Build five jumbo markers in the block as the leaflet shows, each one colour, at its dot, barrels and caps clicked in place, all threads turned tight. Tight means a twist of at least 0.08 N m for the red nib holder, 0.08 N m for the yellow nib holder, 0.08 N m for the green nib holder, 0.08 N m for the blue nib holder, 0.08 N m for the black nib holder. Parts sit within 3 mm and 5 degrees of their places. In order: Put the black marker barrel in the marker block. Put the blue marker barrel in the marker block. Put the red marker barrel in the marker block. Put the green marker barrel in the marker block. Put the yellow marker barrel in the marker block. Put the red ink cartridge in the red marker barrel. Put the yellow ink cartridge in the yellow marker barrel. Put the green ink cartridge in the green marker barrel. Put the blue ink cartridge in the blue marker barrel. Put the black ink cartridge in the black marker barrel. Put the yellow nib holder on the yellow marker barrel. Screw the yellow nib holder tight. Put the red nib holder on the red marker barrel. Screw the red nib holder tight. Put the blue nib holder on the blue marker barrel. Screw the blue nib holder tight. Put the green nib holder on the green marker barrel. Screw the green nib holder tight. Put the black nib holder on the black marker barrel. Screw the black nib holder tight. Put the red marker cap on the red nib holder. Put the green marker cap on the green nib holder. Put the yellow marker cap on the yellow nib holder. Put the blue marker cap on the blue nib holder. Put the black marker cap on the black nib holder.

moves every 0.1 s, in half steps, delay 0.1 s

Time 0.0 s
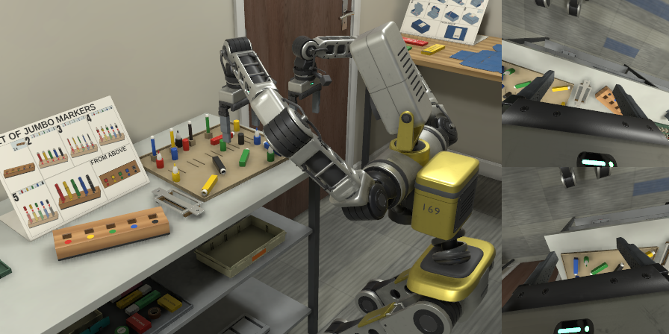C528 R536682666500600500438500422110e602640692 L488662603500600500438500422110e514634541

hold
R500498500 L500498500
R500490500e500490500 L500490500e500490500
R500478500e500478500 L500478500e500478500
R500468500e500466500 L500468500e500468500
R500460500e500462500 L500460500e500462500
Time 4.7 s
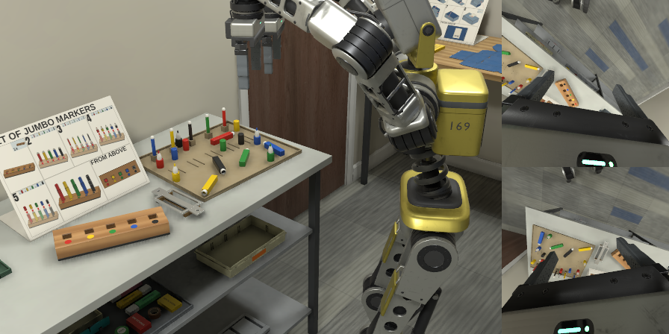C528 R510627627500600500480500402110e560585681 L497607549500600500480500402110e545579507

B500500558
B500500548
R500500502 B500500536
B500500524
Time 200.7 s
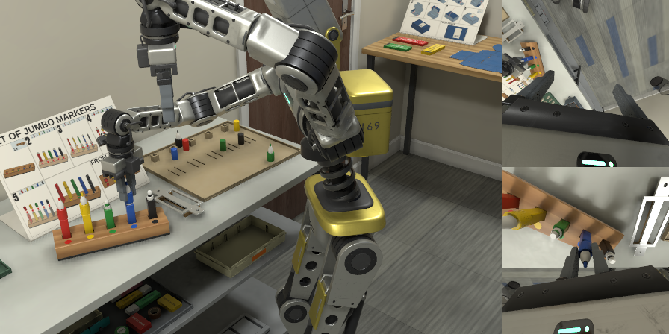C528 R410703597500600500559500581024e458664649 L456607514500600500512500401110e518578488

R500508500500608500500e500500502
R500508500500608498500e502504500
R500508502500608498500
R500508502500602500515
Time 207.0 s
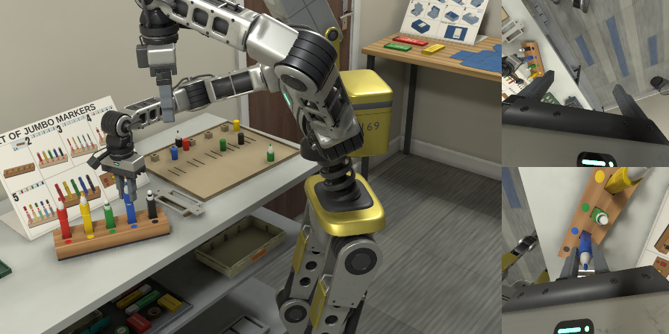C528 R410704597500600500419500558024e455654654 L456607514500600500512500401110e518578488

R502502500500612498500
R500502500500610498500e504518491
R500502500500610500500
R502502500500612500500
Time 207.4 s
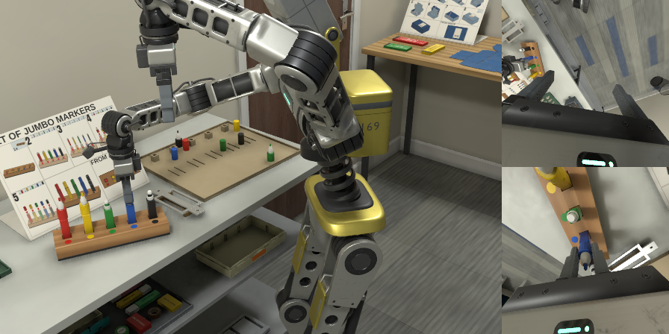C528 R410704597500600500487500599024e456657653 L456607514500600500512500401110e518578488

R500502500500612498500
R500502500500612498500
R500502500500612500500
R502502500500612500500
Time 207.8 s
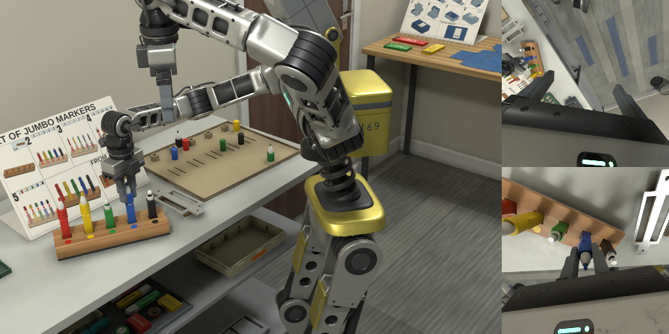C528 R410704597500600500564500577024e457660651 L456607514500600500512500401110e518578488

R500502500500610500500
R500502500500610498500e506520484
R500502500500612498500
R500502500500604500515
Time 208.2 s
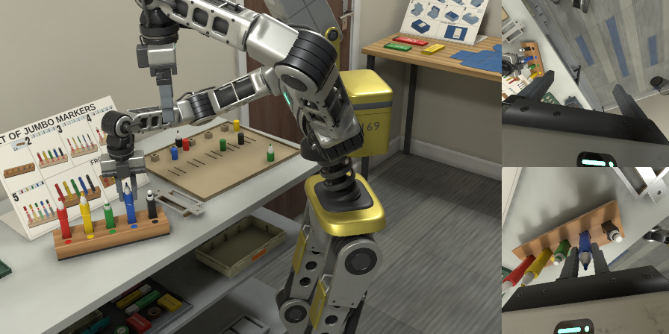C528 R411705597500600500600500505024e458663650 L456607514500600500512500401110e518578488

R500502500500566500500
hold
hold
R500502500502500500500
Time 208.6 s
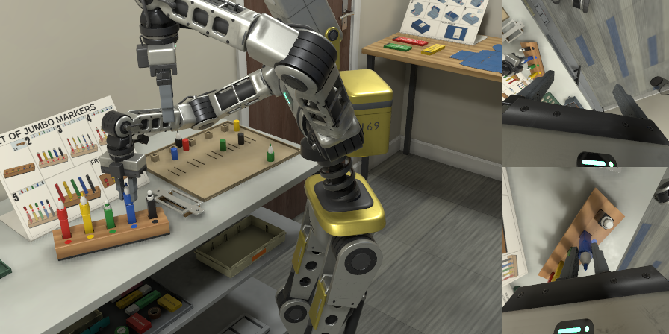C528 R411705597500600500594500466031e459666648 L456607514500600500512500401110e518578488

hold
R500498500500492500500
R500498500500454500500
R500500500500414500500
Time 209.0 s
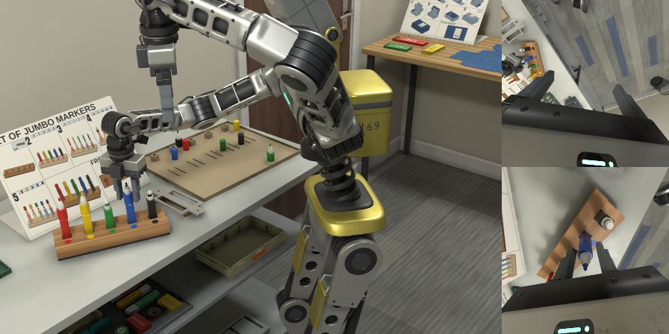C528 R411705597500600500596500472039e459666648 L456607514500600500512500401110e518578488

R500500500500394500500
R500500500500388500500
R500500500500388500500
R500498500500388500500
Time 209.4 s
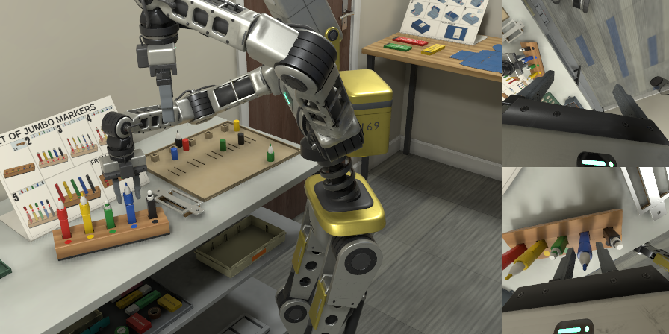C528 R411705597500600500588500547039e458662650 L456607514500600500512500401110e518578488

R500498500500388500500
R498500500500390500500
R500500500500390500500e497492503
R500500500500388500500
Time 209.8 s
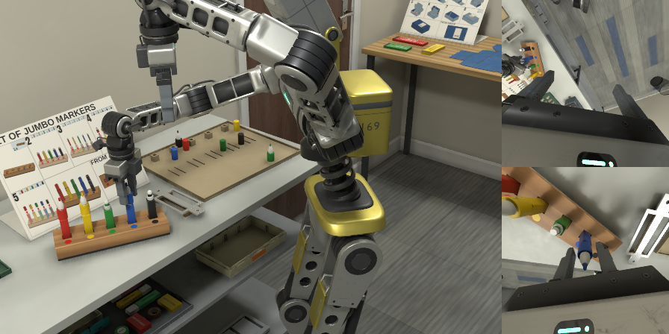C528 R411705597500600500526500597039e457658652 L456607514500600500512500401110e518578488

R500500500500388500500
R500500500500388500500
R500500500500390500500
R500500500500390500500
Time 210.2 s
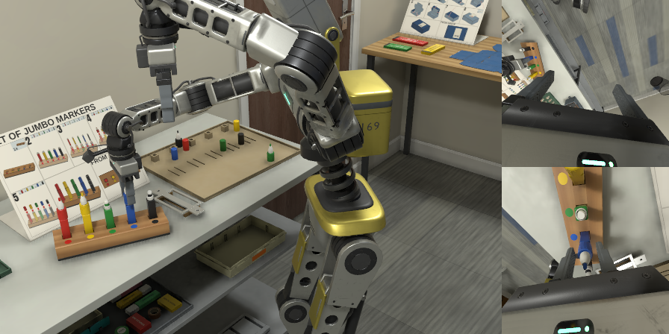C528 R411705597499600500446500584039e456656653 L456607514500600500512500401110e518578488

R500500500500388500500
R500498500500388500500
R500500500500388500500
R500500500500388500500
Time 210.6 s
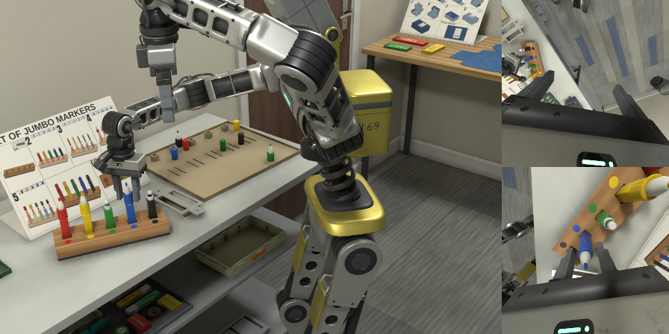C528 R411705597499600500402499518039e455653654 L456607514500600500512500401110e518578488

R500500500500388500500
R500500500500390500500
R500500500500390500500
R500500500500388500500e498496499
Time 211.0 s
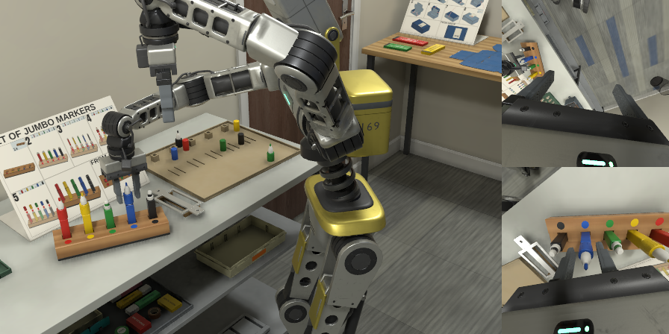C528 R411705597500600500420499440039e455651655 L456607514500600500512500401110e518578488

R500500500500388500500
R500500500500388500500
R500500500500388500500
R500500500502390500500
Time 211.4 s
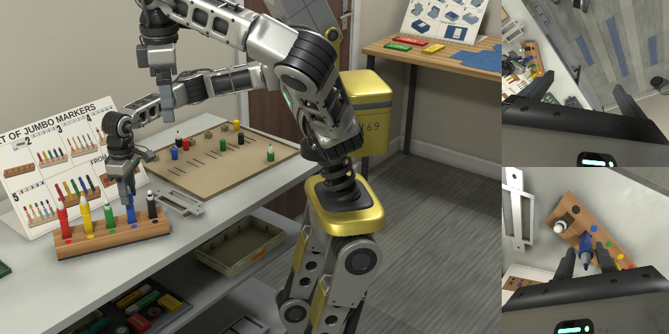C528 R411705597500600499490499401039e454649655 L456607514500600500512500401110e518578488

R500500500502390500500
R500500500500396500500
R500500500500434500500
R500500500500476500500
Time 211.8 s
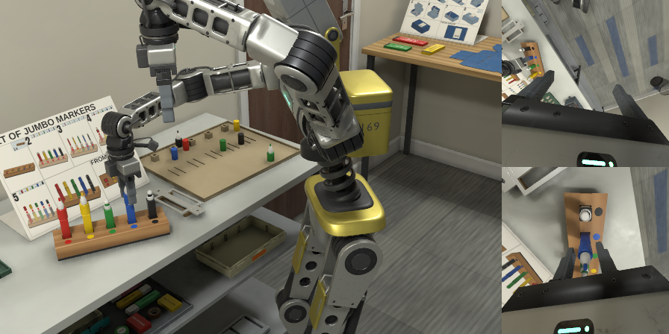C528 R411705597500600500561500421039e454647655 L456607514500600500512500401110e518578488

hold
R498500500500500500480
hold
hold
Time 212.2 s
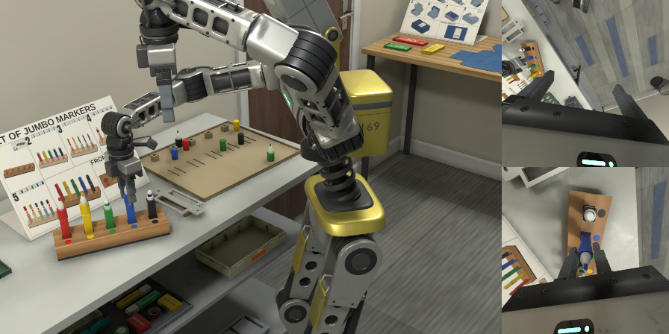C528 R411705597500600500565500424024e454647655 L456607514500600500512500401110e518578488

hold
hold
R500500500500500500495
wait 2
R500500500500546500500
R500500500500592500500
R500500500500610500500
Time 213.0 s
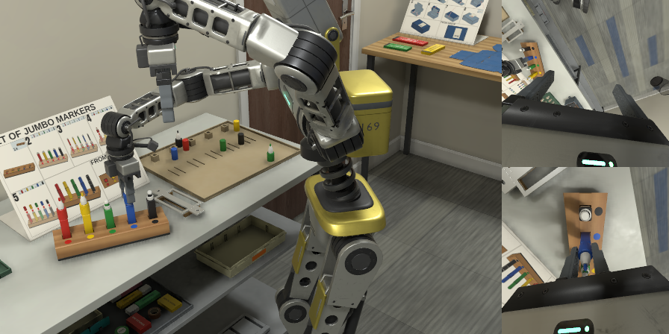C528 R411705597500600500546500411024e454647654 L456607514500600500512500401110e518578488

R500500500500610500500
R500500500500612500500e504516499
R500500500500612500500
R500500500500612500500
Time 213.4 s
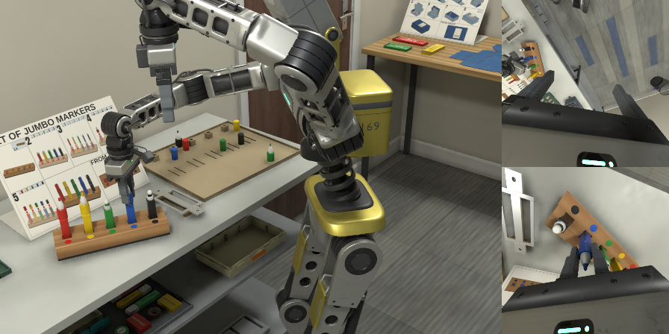C528 R411705597500600500466500406024e454649654 L456607514500600500512500401110e518578488

R500500500500612500500
R500500500500612500500
R500500502500610500500
R500500502500610500500
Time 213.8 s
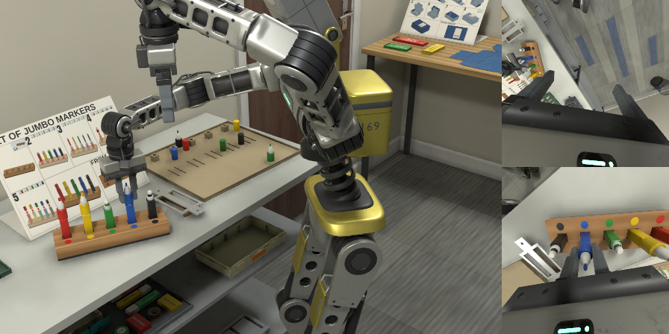C528 R410705597500600499408500461024e455651654 L456607514500600500512500401110e518578488

R500500502502612500500
R500500500502612500500
R502500500502612500500
R502500500500612500500
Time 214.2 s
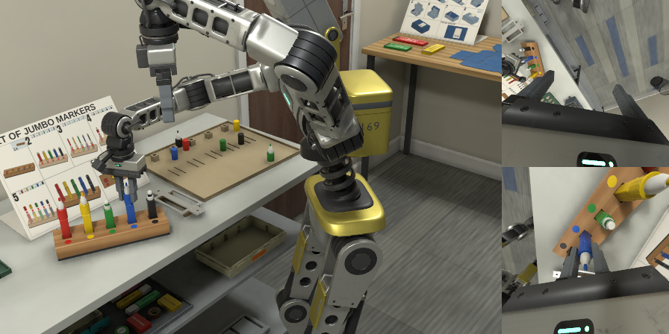C528 R410705597500600500408500540024e455653654 L456607514500600500512500401110e518578488

R500500500500612500500
R500500500500610500500e504518493
R500500500500612500500
R500500500500612500500
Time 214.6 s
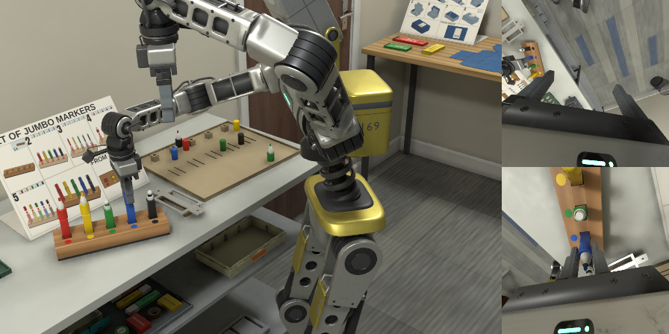C528 R411705597500600500467500594024e456656653 L456607514500600500512500401110e518578488

R500500500500612500500
R500500500500612500500
R500500500500610500500
R500500500500610500500
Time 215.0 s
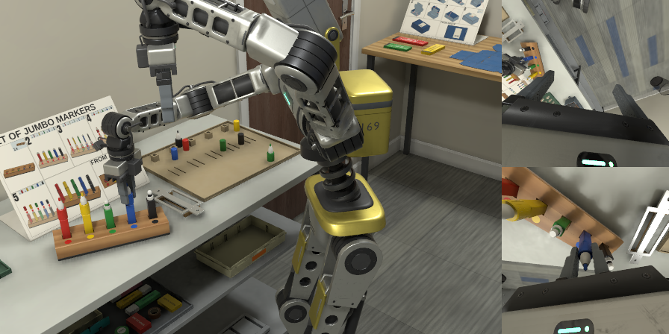C528 R411705597500600500547500588024e457659652 L456607514500600500512500401110e518578488

R500500500500612500500
R500500500500612500500
R500500500500612500500e507522486
R500500500500612500500
